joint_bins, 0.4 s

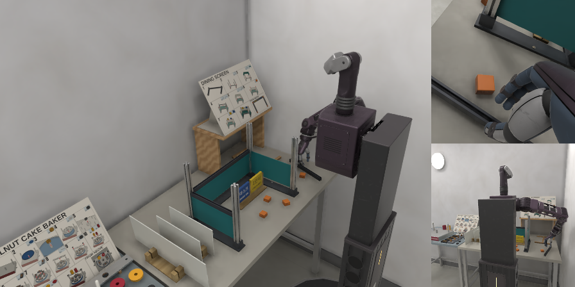R joints 60 65 -103 72 128 -52 -86, 367 -357 60, -25 -10 -96, 27 95 -17, 25, tips 12 20 105, 18 58 105, 3 58 105, -11 59 103, -23 60 92. Torso joints 794. Base. Camera -403 1174 1157, 59 -64 -50, -76 -65 -7

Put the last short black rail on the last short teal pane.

111 113 135 102 137 129 111 80 128 128 128 128 128 128 128 128 128 128 128 128 128 128 128 128 128 128 128
